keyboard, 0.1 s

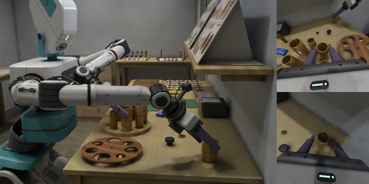R 223 393 914, 64 71 29, 41 0 -91, 76. L -50 363 1173, 77 57 -29, -35 0 -94, 46. Base. Camera 458, 0 23 97, 100 2 0

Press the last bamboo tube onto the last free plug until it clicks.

R> d4 f5 w2 L> f3 x11
